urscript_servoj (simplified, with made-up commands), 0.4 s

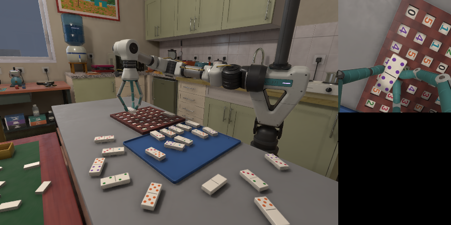R joints 76 96 -46 87 -88 106 12, 427 -605 79, 0 0 -100, -94 34 0, 24, tips 0 -28 199, 9 10 197, -9 10 197. Torso joints 179. Base. Camera 1035 11 330, -80 -52 -30, -55 84 2
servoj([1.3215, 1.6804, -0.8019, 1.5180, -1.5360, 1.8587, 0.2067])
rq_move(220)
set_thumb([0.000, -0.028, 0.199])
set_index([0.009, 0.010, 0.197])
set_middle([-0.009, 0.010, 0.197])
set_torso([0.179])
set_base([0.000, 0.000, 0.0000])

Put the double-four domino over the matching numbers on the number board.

servoj([1.5320, 1.6750, -1.0210, 1.4872, -1.5704, 1.8466, 0.1064])
rq_move(241)
set_thumb([0.000, -0.012, 0.196])
set_index([0.001, 0.000, 0.193])
set_middle([-0.001, 0.001, 0.193])
